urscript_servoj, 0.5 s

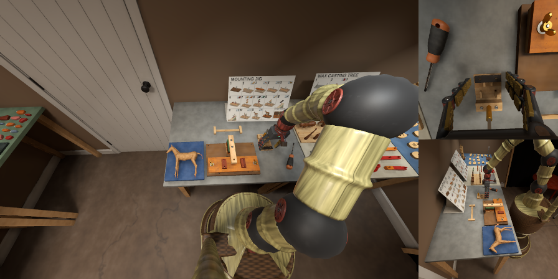R joints 23 4 35 106 1 36 -25, 461 -179 42, 0 0 -100, -3 100 0, 88. Torso joints 179. Base. Head 0 58. Camera 44 189 806, 52 0 -85, 0 -100 0
servoj([0.4001, 0.0695, 0.6054, 1.8423, 0.0101, 0.6215, -0.4404])
rq_move(85)
set_torso([0.179])
set_base([0.000, 0.000, 0.0000])
set_head([-0.0027, 1.0199])

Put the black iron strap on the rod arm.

servoj([0.4020, 0.0806, 0.6146, 1.8389, 0.0114, 0.6044, -0.4435])
rq_move(135)
